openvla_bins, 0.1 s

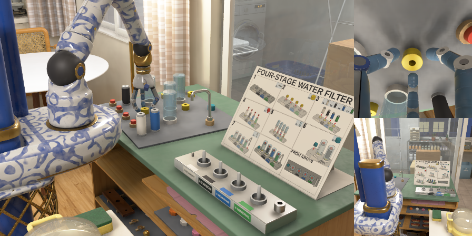R -135 -45 1737, 0 92 38, -95 -12 29, 46, tips 0 -31 147, 27 15 147, -27 16 147. Base. Camera 659, -1 -92 -38

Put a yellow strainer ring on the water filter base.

128 129 128 128 128 128 66 128 130 128 126 127 128 130 127 128 128 128 128
